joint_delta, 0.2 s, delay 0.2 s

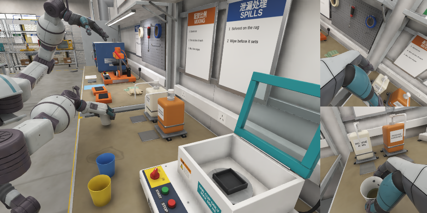R joints 125 -18 -92 106 -142 69 -51, 389 547 73, -22 62 -75, 94 33 0, 59, tips 21 17 153, 30 97 155, 6 97 155. L joints 114 127 -19 118 95 -94 108, 330 635 534, 77 -11 -62, -2 -99 15, 109, tips 21 8 153, 30 -119 157, 6 -123 154. Torso joints 244. Camera 1091 -209 521, -37 85 -37, 92 40 0

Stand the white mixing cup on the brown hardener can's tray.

R517526525469522517495485t501516498i500490499m500494499 L448448471515439550527478t500489501i500509498m500517500
